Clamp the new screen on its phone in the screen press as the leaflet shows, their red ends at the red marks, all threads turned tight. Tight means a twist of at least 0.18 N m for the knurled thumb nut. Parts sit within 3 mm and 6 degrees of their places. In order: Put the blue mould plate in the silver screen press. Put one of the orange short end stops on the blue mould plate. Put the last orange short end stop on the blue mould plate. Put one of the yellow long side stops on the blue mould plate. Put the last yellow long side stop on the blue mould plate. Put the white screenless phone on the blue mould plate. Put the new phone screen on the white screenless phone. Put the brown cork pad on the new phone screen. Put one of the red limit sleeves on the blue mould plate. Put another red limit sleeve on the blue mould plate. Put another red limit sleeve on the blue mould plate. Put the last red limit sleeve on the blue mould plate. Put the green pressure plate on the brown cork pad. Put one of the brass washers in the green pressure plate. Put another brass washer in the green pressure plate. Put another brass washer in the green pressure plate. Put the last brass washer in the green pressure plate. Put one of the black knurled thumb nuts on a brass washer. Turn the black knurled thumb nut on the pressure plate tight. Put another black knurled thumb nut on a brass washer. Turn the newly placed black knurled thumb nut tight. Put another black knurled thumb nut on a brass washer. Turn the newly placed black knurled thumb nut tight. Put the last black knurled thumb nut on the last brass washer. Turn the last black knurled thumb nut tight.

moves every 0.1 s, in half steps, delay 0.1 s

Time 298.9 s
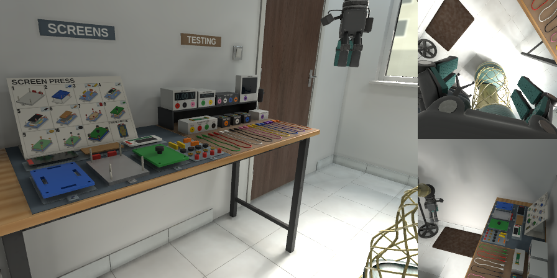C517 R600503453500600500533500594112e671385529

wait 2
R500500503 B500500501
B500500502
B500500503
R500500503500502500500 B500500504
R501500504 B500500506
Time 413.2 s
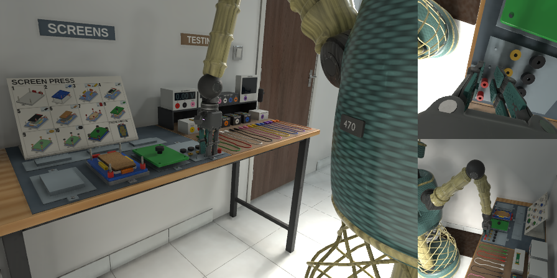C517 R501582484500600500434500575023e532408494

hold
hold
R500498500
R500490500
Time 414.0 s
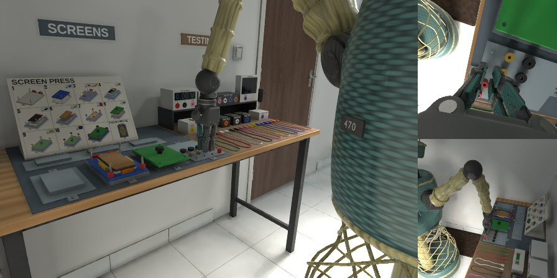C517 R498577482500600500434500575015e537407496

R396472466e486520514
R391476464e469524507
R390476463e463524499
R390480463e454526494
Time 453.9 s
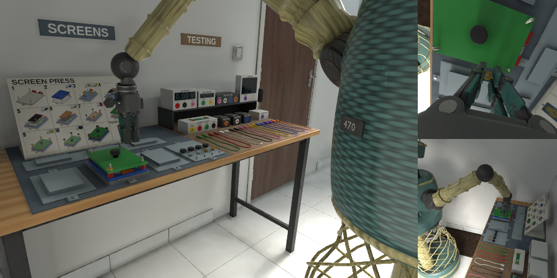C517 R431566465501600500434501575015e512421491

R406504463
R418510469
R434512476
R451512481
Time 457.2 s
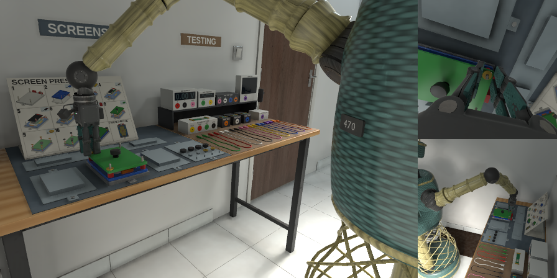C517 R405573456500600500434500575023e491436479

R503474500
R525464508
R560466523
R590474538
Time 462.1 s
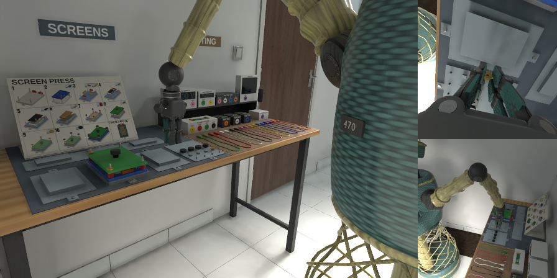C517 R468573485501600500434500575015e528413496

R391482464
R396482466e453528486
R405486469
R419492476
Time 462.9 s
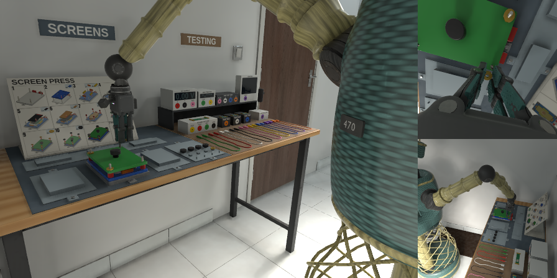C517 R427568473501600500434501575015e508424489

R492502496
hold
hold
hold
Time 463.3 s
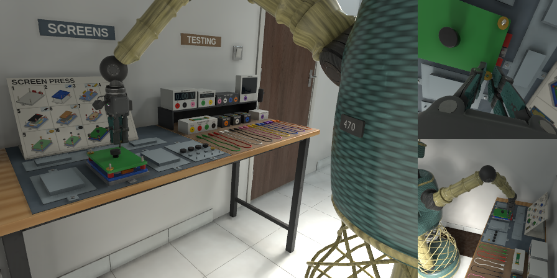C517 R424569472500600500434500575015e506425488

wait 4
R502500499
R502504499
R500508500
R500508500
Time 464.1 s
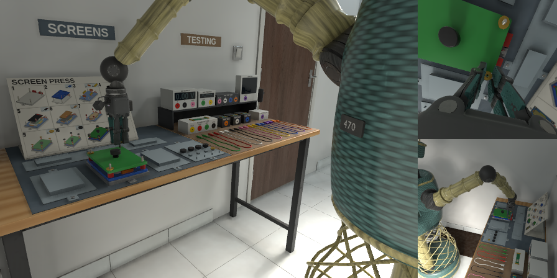C517 R424570472500600500434500575015e506425488

R502508499
R502510499
R502510499
R500508500
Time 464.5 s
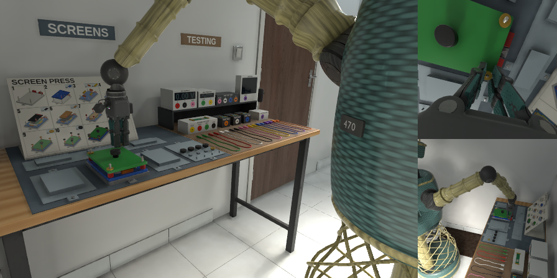C517 R424572472500600500434500575015e504426488

R500506500
hold
R500500497
hold
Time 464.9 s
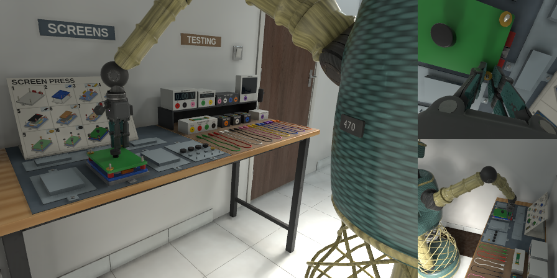C517 R424573472500600500434500575015e504427488

hold
hold
R500500500500500500510
R500500500500500500509
hold
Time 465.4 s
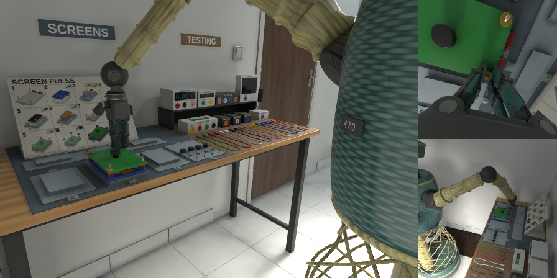C517 R424573472500600500434500575016e503427488

R502498499
R502490499
R503474500
R525468508e533478515
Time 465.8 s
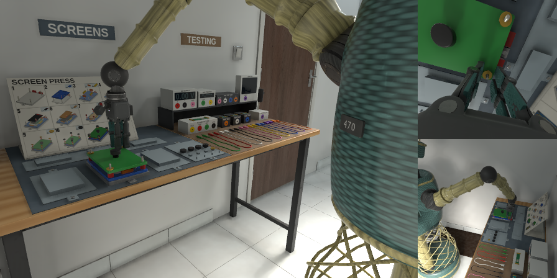C517 R424573472500600500434500575024e504427488

R560472521e551468525
R589484531e562464529
R607500537e566466531
R618512541e565470530
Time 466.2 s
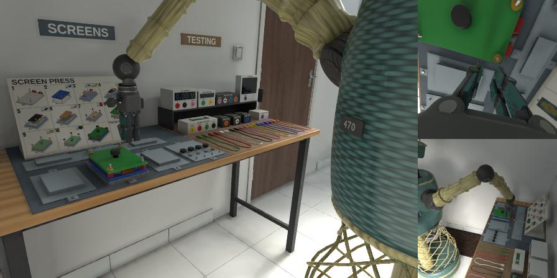C517 R435567476500600500434500575024e514420492

R619516543e563472527
R618516541e559474522
R618516541e557476516
R621516541e555476514
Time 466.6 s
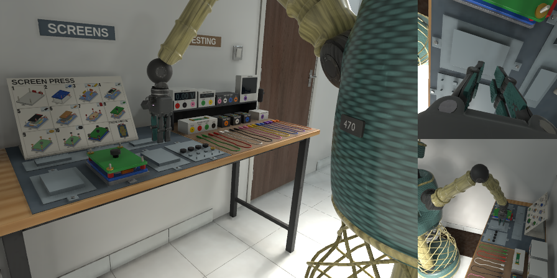C517 R461571485499600500434500575024e528414498

R621516541
R615514541
R604514537e524474486
R590512532e515478483
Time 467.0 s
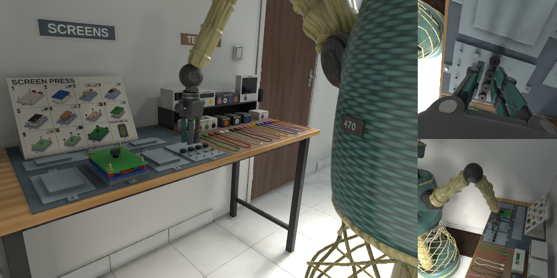C517 R487574494499600499434500575024e540409500

R573508526e515486493
R554506518e514492501
R534504514e507496499
R518502506e503498500
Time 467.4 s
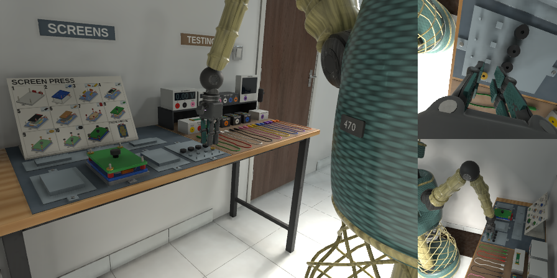C517 R503576499500600500434500575024e544406499

Re499500498
hold
hold
hold
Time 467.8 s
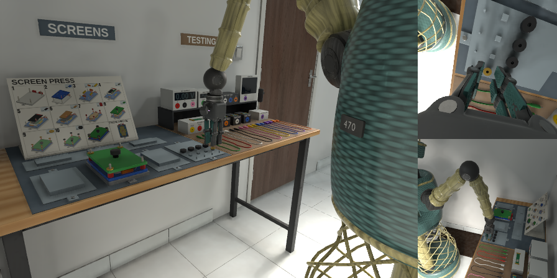C517 R506577500500600500434500575024e545405499

hold
R502508499
R500516500
R500520500
R500520500
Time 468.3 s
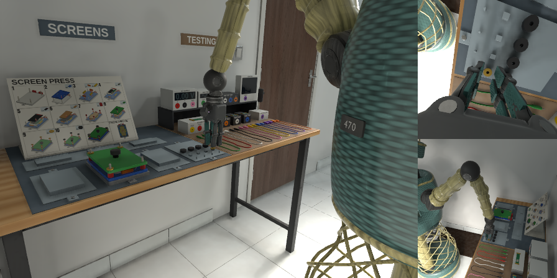C517 R506578500500600500434500575024e542406499

R500514497
R500508497
R502504499
hold
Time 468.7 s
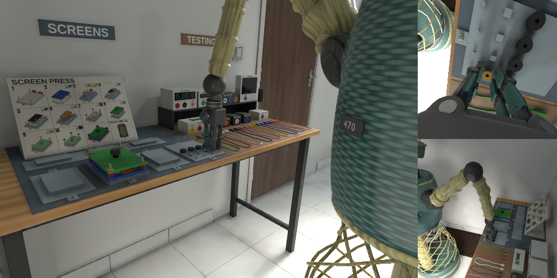C517 R506582500500600500434500575024e538408498

hold
hold
R499498498500500500488
hold
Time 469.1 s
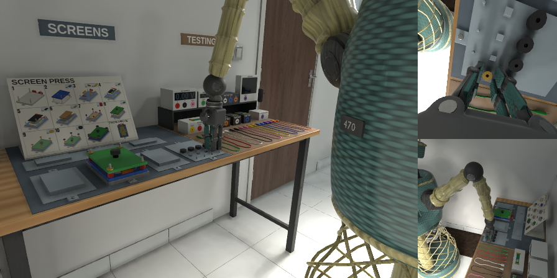C517 R506582500500600500434500575024e537409498

hold
hold
R500492497
R495480494500500500496
R480472475
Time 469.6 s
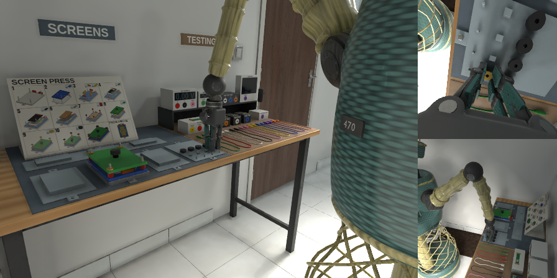C517 R505582500500600500434500575015e538408498

R456472448
R434476428
R425480417
R422480414
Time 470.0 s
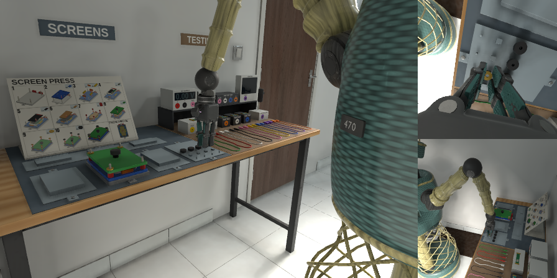C517 R496576490501600500434500575015e535404491

R421480412
R421480412
R421482412e464502465
R421482412
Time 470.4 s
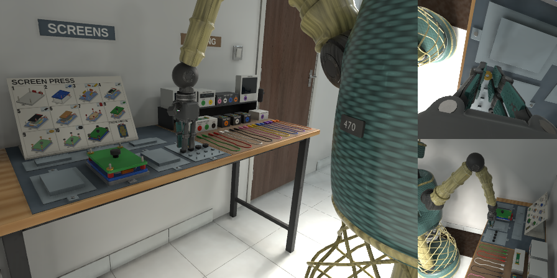C517 R479572472501600501434500575015e523403480

R424480415
R427482420
R434486428
R447496440
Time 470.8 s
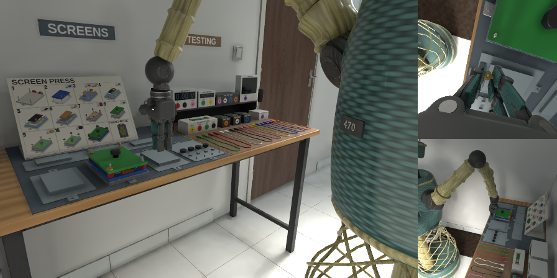C517 R462568453501600500434500575015e514404470

R458504454
R468508467
R481508479
R491504489
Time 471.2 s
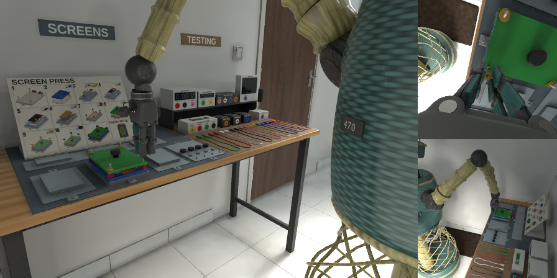C517 R452568443501600500434500575015e507406464

hold
hold
hold
hold
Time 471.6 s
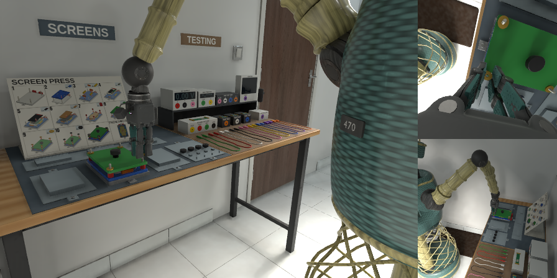C517 R451569441500600500434500575015e506407463

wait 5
R500500497
R500502497
R500506497
R500508500
R500508500
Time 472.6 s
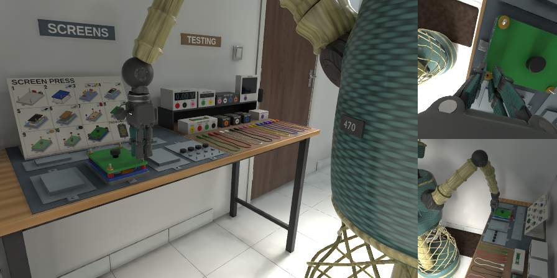C517 R451570441500600500434500575015e505407462

R500508500
R500508500
R500510497
R500508497
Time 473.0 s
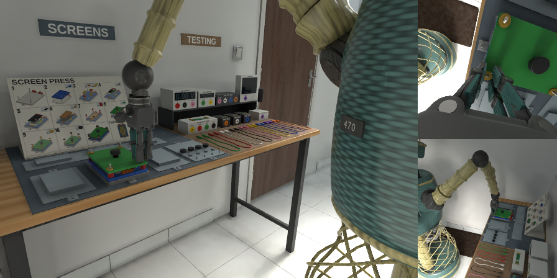C517 R451571441500600500434500575015e504408462

R500506500
hold
hold
hold
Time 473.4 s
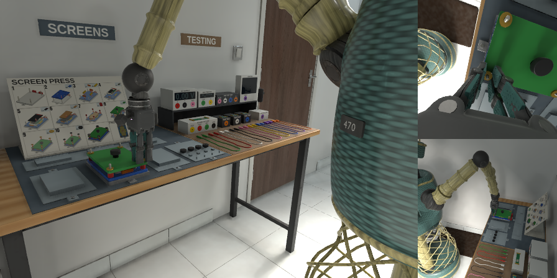C517 R451573441500600500434500575015e503409462

R502500499500500500510
R502500499500500500509
hold
hold
R500490500
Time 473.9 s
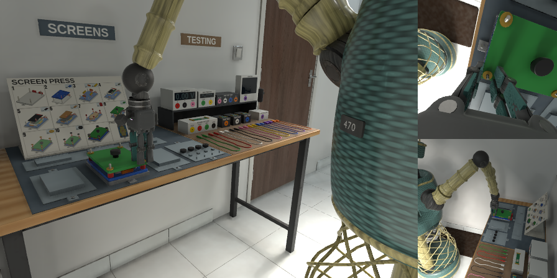C517 R451573441500600500434500575024e503409461

R501476502
R511468520e532484530
R527472553
R543488581
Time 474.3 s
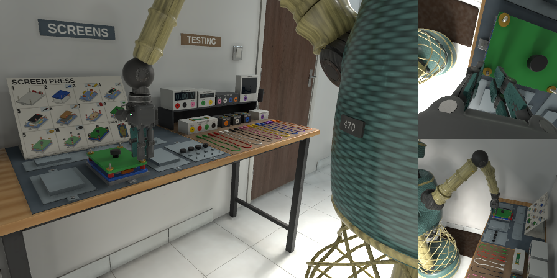C517 R451569443500600500434500575024e507407464

R550508596
R555520602
R556524604
R552524599
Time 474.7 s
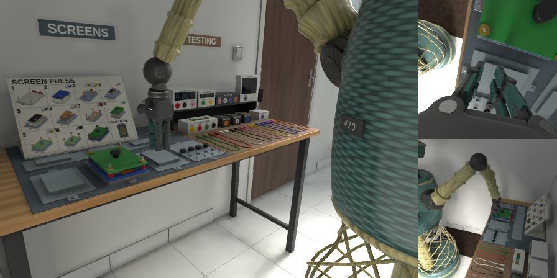C517 R461569460500600499434501575024e517406478

R549522592e539514558
R544518580
R534514565
R525510547
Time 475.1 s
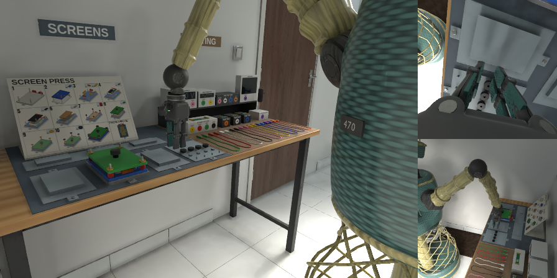C517 R473575483500600499434501575024e527410492

R514506527
R507504515
hold
hold
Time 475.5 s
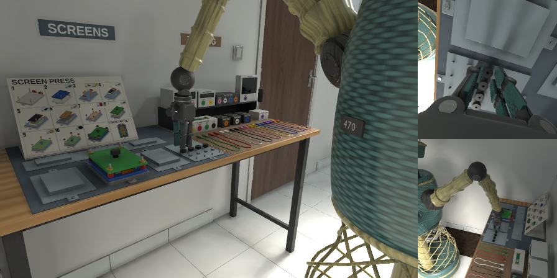C517 R477577490500600499434501575024e530411496

R502498499
R502498499
hold
hold
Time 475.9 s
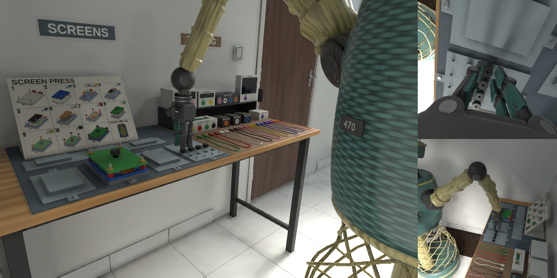C517 R478577490500600500434500575024e530411496

R500506500500500500508
R502514499
R502520499
R500522497
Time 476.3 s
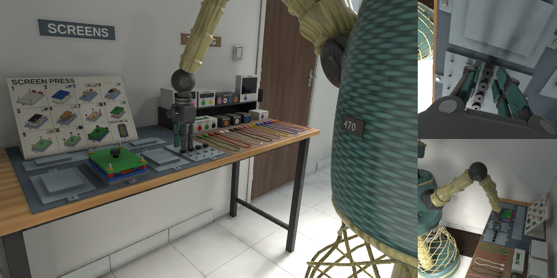C517 R478579490500600500434501575032e528412496

R499520498
R500512500
R502504499
R502500499
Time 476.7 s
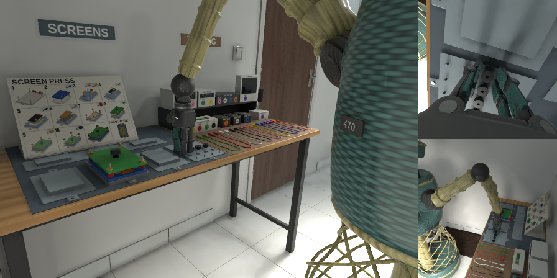C517 R477583490500600500434501575032e525414495

hold
hold
R500500500500500500468
hold
hold
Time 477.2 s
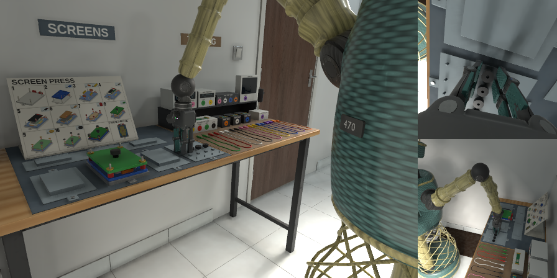C517 R478583490500600500434500575032e524414495

hold
R500496497
R500484497500498500500
R495472491500492500500
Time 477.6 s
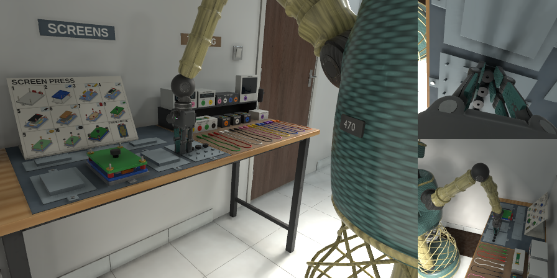C517 R478583490500600500434501575020e524414495

R479466468500468500500e521490506
R462464443500444500500e513498507
R451470427500428500500e502508509
R446474417500420500500e493518516
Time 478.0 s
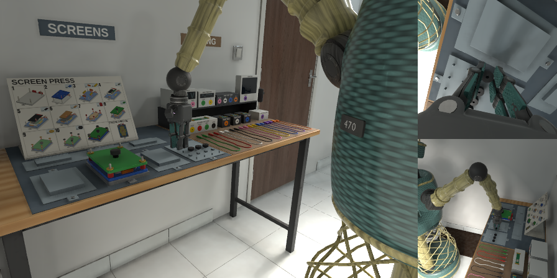C517 R474577486500600500422500563020e528412496

R444476414498416501500e485526517
R442476416498416501500e481530515
R444478414498416501500e477534513
R444478414498416501500e469532507
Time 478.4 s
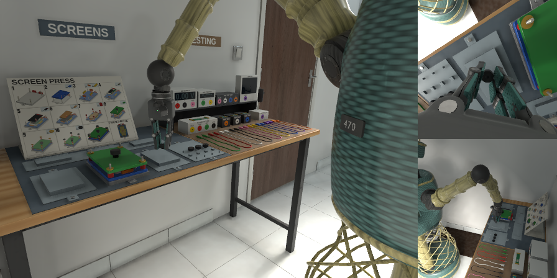C517 R462571468501600500400501507020e525417498

R444480414498414501500e462534500
R444486414498416501500e454536494
R444492414498416501500e447538486
R446498417498418501500e445536480
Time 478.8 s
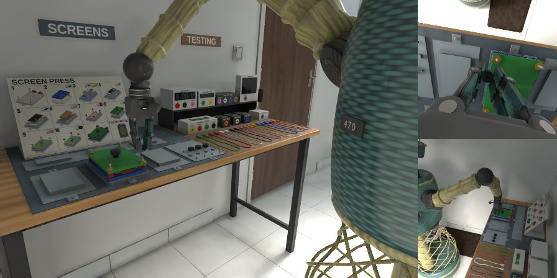C517 R447566447500600501421501439020e516424497

R451502427498428501500e450534479
R458502436498436501500e456530477
R469504448498448501500e464526480
R475506459500460500500e471522483
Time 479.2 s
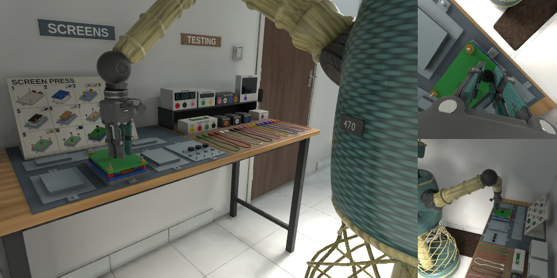C517 R436566431500600500466500406020e505431492

R480506472500472500500e479516486
R489506483498484501500
R497502493498494501500
hold
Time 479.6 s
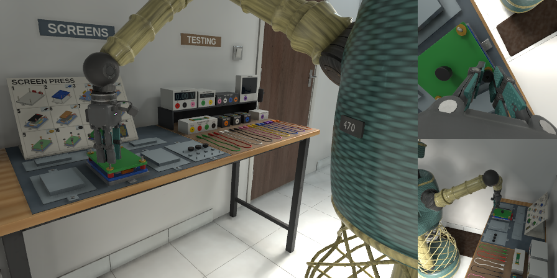C517 R432567425500600500488500401020e500434489

R502500499500500500500
hold
hold
R500498500
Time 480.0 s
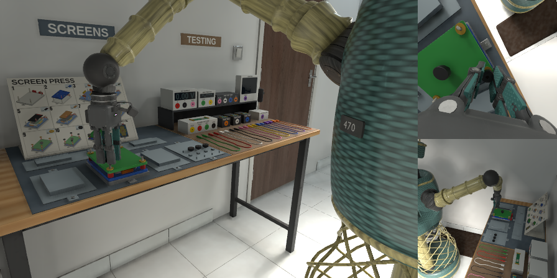C517 R432568425500600500489500401020e499434489

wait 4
R500502500
R500506500
R502508499
R502508499
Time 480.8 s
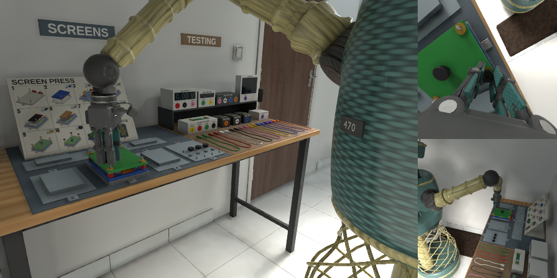C517 R432568425500600500489500401020e499435489

R502510499
R500508500
R500508500
hold
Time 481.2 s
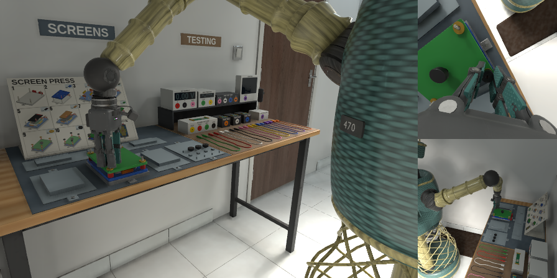C517 R432570425500600500489500401020e498435489

hold
hold
R499500498500546500500
R499500498500592500500e493468462
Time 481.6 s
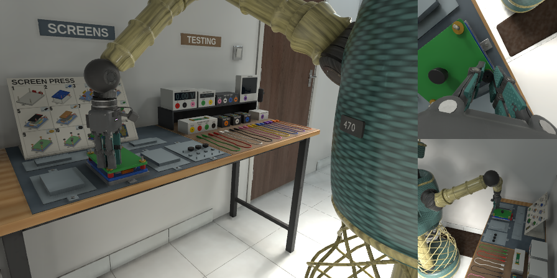C517 R432571425500600500484500401020e498436488

R499500498500608500500
R500500500500610500500
R500500500500612500500
R500500500502614499500e493458431
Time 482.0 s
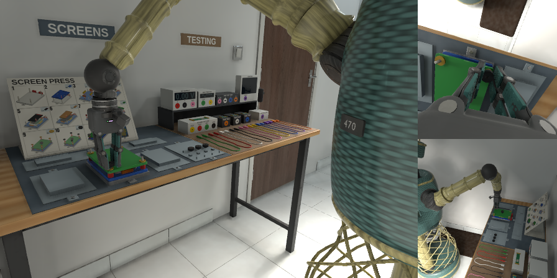C517 R432571425500600500417500444020e496428479

R500500497502616499500
R499500498502612499500
R499500498502576499500
R499500498503530500500
